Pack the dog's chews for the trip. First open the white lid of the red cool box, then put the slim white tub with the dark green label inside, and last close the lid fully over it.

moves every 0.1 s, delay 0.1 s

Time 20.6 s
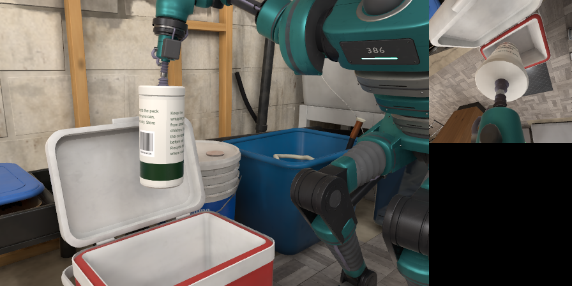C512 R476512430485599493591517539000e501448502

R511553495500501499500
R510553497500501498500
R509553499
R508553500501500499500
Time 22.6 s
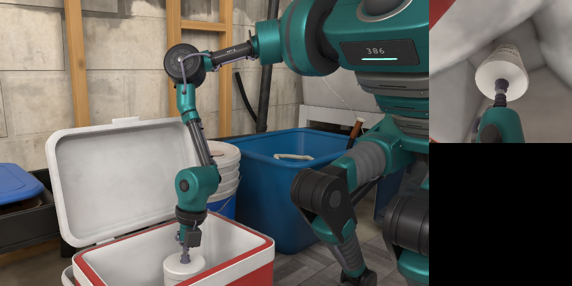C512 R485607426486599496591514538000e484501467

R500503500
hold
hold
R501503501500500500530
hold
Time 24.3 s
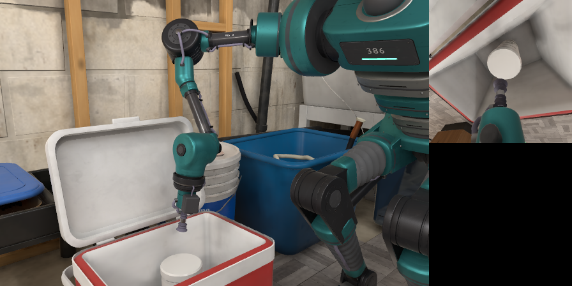C512 R484585428486599494592515537040e483484477

R489448511495504502500
R487448513494505503500
R485449515493506503500
R484451519491506502500
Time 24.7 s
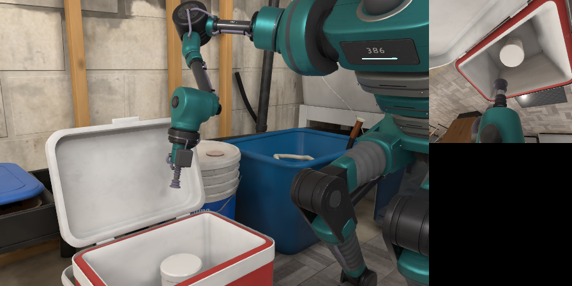C512 R479562432482598488593521530040e489472495

R482452522490506500500
R481456523490505498500e544561553
R482460525489503496500e541572534
R481464531489503492500e533558517
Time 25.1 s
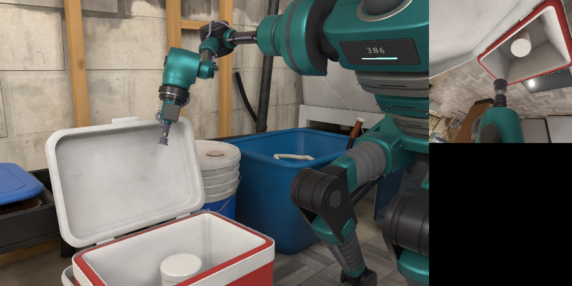C512 R472540441480594474595526519040e506486520

R480468537489502489500
R481475537488500487500
R483483535489499486500
R485491533489498486500
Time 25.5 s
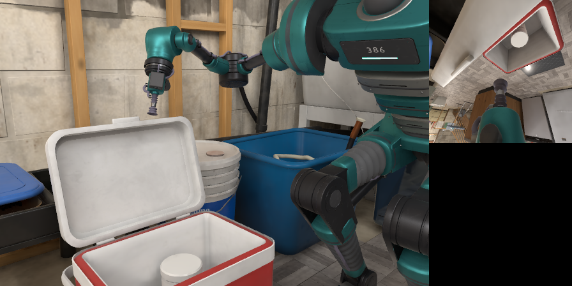C512 R465526455493590457598514514040e517505525

R486498531488498486500
R487504529488498486500
R488509526489498486500
R488514525489498486500
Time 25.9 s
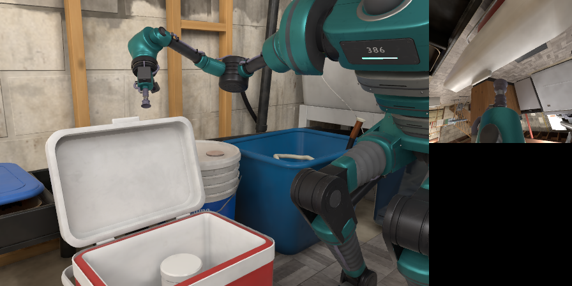C512 R459525469512580441599496516040e517507524

R488518524488498486500
R489522522488498487500
R490524520488499488500
R492521516490500491500
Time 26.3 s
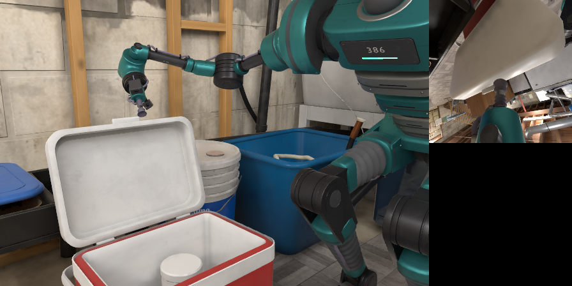C512 R454532479530563429595479522040e512504522

R494516511494500494500
R497510506497500497500
R499503502499500499500
hold
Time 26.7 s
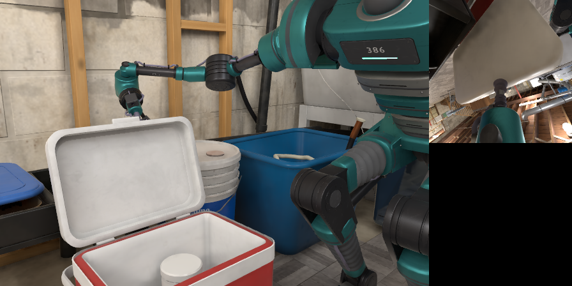C512 R451539485536551422593473525040e507506516

hold
R502504498502502497500
R504508495504504493460
R506511492505507490500
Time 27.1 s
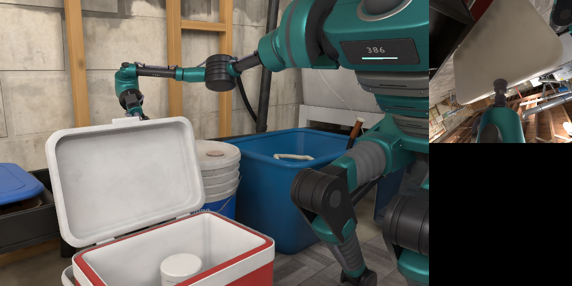C512 R452540484536551422593471524040e507506516

R508511491505508489500
R508509491504506490500
R508505491503504493500
R507499491498501495500
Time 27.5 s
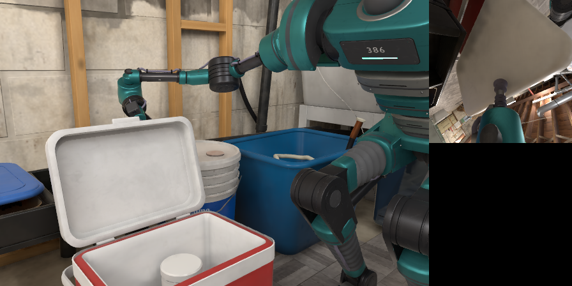C512 R455544480536551422589455512000e509507518

R507494491494498495500
R509493489491496494500
R511492487489496493500
R512492486488496492500e499508496
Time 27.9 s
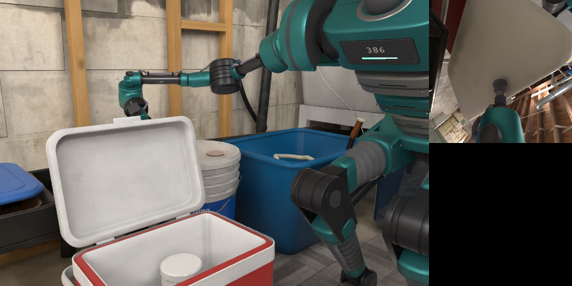C512 R458543476542542419584449517000e510509517

R512492486488495492500
R512493485488495492500
R512494485488495492500
R512495486489496492500
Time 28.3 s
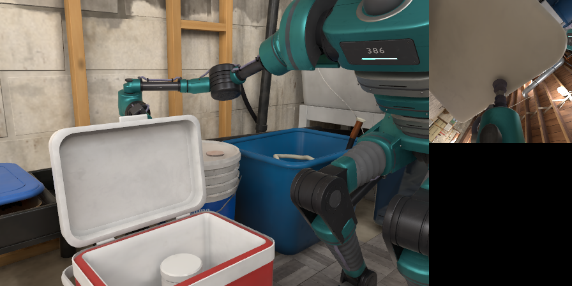C512 R463540470551522417576444532000e510513515

R511495487490496493500
R510496489494497496500
R508497490
R507497491502500502500
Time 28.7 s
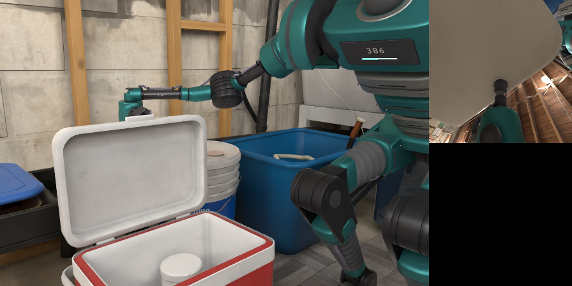C512 R468538464557505418569443545000e511518513

R507498492504500504500
R504499495
R502499499502501501500
hold
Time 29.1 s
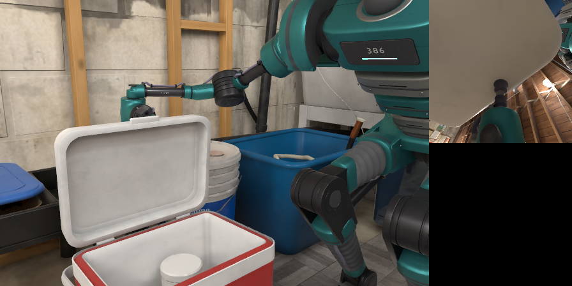C512 R471537460558509419570443544000e513517515

R500500501
R500500500
R504499496502501502500
R509499490505501504500e504491510
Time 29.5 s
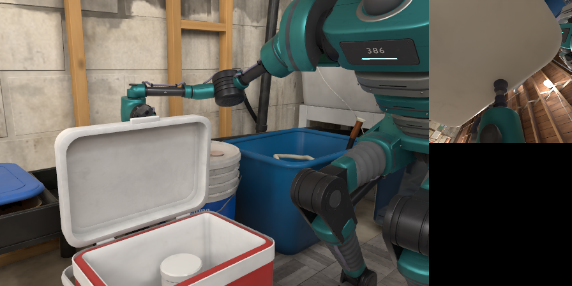C512 R471537460558510419570443543000e513517515

R514499483509500507500
R519500477511500509500
R522502473513501511500
R523505472514501512500
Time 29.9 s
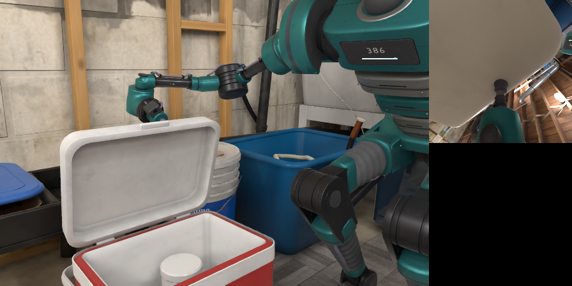C512 R478536451555529422577446535000e515512520

R523507472513500512500
R523510472513500511500
R523513472514500511500e489479500
R522515472514500511500
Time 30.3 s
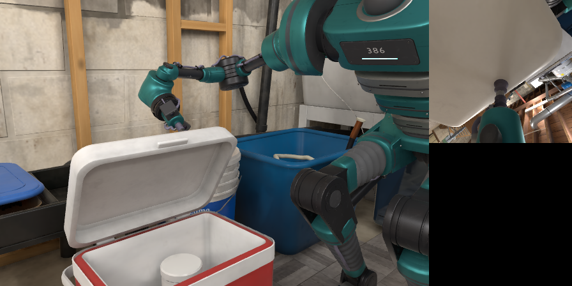C512 R488540438548554431586454524000e515506523

R521518474514500511500
R520520476514500511500e487504487
R520523477513500511500e496533483
R519525477513500511500
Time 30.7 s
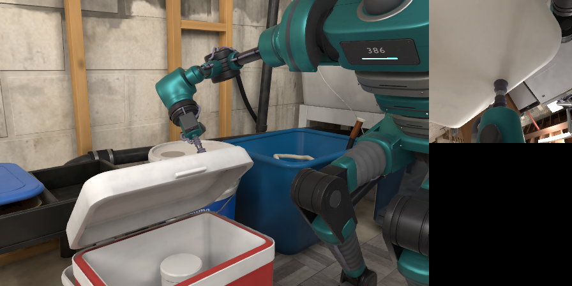C512 R497548427537575446592465515000e508500519

R518527478514500511500
R516528480514500512500
R515530482514500512500
R513531483513500511500
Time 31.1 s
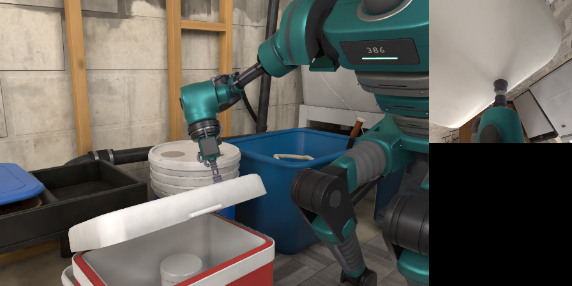C512 R505559418523590464597479509000e508520507

R511531485513500511500
R510530488513501511500
R507525491511500509500
R505519493508500507500
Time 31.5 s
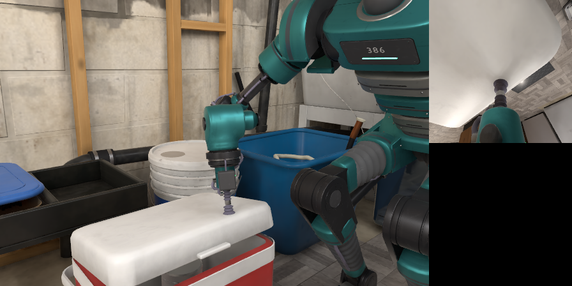C512 R510573411508598483600493506000e510534493

R503513496505500505500
R502509497503500503500
R502507498503500502500
R501506498502500502500
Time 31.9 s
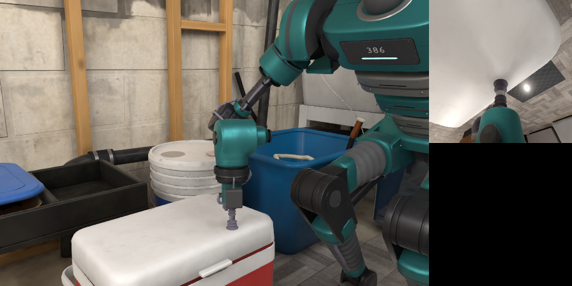C512 R511579410501600491600500506000e512539486

R501502499
hold
hold
R500501500500500500530
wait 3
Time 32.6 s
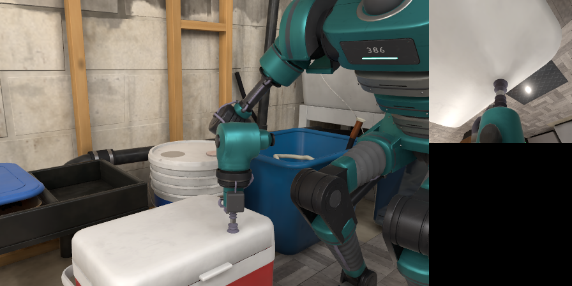C512 R511580410499600493600501506000e513539485

hold
hold
R500501500
hold
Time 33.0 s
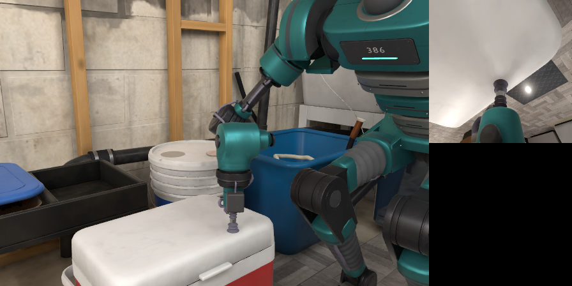C512 R511580409499600493600501506040e513539485

R500499500
R500495500
R499490499499500501500
R497484498498500502500
R494477496496500504500
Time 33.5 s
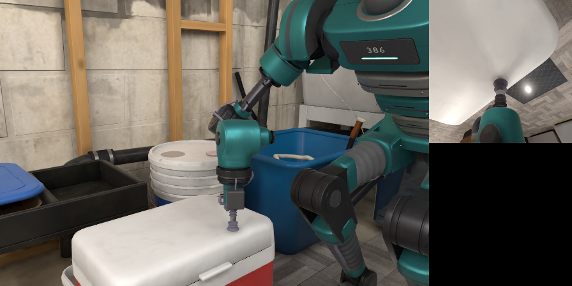C512 R511578409499600492600502506040e512539485

R492471493494500507500
R490468490491501509500
R488467488490501511500
R487470487489500512500
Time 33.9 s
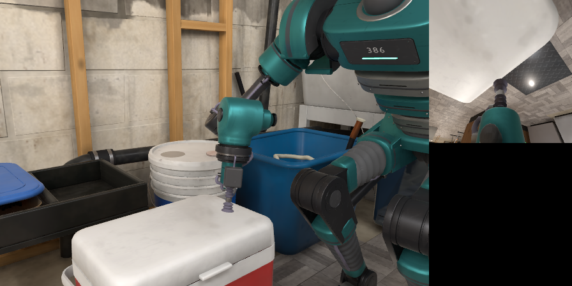C512 R508566407489598483599512505040e510537485

R487474487489500511500
R489480489491501509500
R492486491493500507500
R495491494496500505500
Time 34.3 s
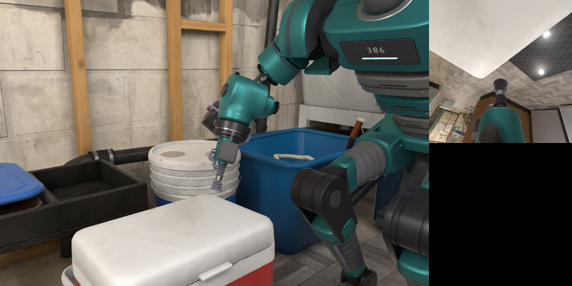C512 R502554401473591469596528501040e508536483

hold
hold
hold
hold
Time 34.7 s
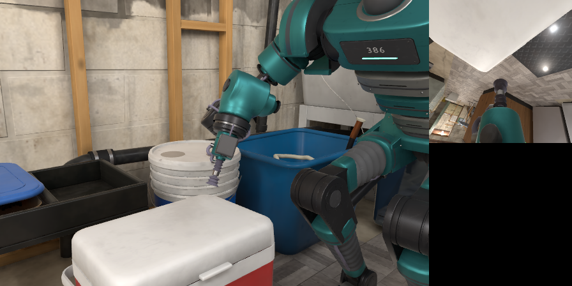C512 R501552400469589466595532500040e508536483

hold
hold
hold
hold
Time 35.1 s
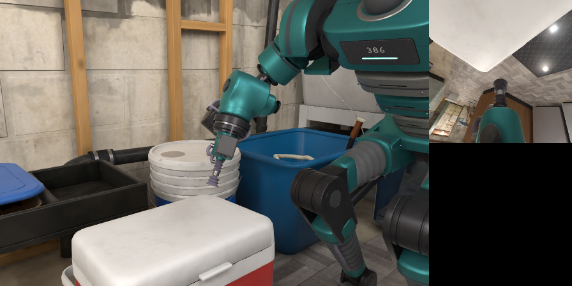C512 R501552400469589466595532500040e508536483

hold
hold
hold
hold
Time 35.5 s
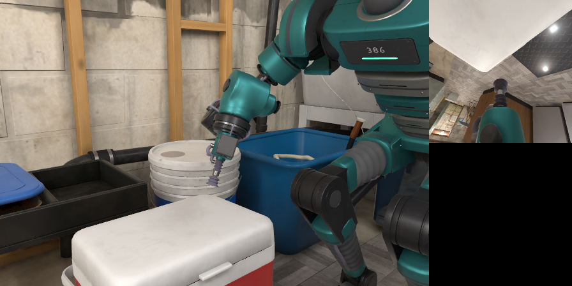C512 R501552400469589466595532500040e508536483

done
